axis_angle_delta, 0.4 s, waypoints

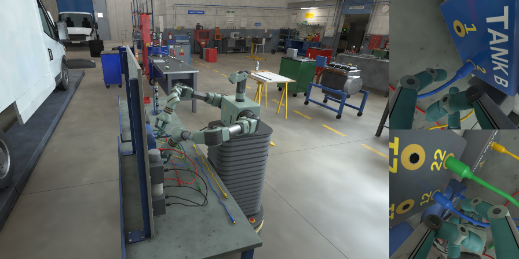R 620 29 303, 50 15 -86, -87 9 -49, 31, tips 0 28 102, 18 10 147, -19 10 146. L 620 100 140, 50 -22 -84, 87 14 48, 31, tips 0 -28 102, 18 -10 147, -18 -11 147. Base. Camera 800 1439 973, -27 -87 -42, -96 29 1

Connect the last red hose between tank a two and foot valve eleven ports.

right position: -4.1 -1.7 3.4; rotation: -0.30 -0.08 -0.95 1.6; gripper: 3.1; thumb: 0.0 0.0 0.0; index: 0.0 0.0 0.0; middle: 0.0 0.0 0.0
left position: -3.8 2.0 4.1; gripper: 3.1; thumb: 0.0 0.0 0.0; index: 0.0 0.0 0.0; middle: 0.0 0.0 0.0
base: 0.0 0.0 0.0
